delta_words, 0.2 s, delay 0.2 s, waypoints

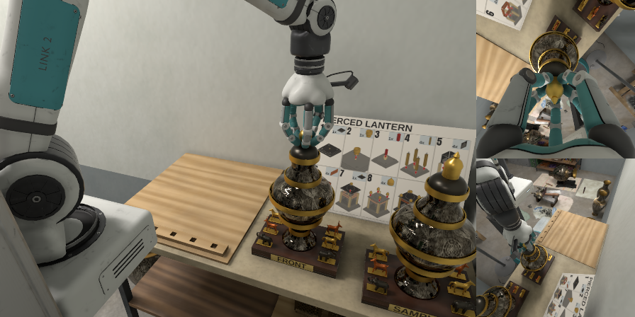R 136 312 650, 0 100 -1, -68 -1 -73, 21, tips 0 -20 146, 17 -5 147, 10 14 147, -10 15 147, -19 -6 146. Base. Camera 641, -2 48 88, 100 5 0

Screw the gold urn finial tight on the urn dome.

R left 1 up 1 open 3t500498500i501499500m501502500r499501500l498500500 B500500500
